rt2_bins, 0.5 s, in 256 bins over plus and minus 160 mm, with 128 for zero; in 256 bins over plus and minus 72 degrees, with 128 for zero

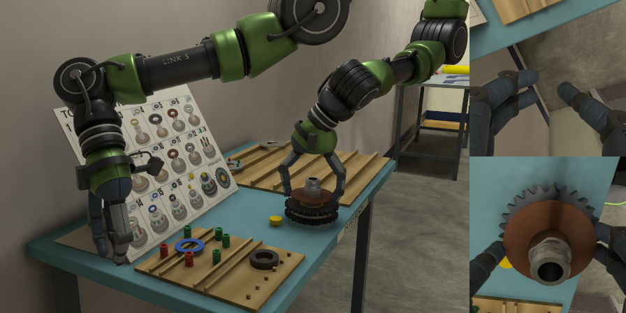R 287 176 64, 0 0 -100, -98 -20 0, 81, tips 0 -49 145, 12 49 147, -12 49 147. L 448 582 82, 0 0 -100, -88 47 0, 18, tips 0 18 145, 12 -17 147, -12 -17 147. Base. Camera 14 1018 392, 46 -85 -28, -88 -47 0

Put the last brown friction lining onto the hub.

0 128 128 123 128 128 128 122 128 128 128 128 128 128 128 128 128 128 128 128 128 128 128 218 128 128 128 128 128 128 128 128 128 128 128 128
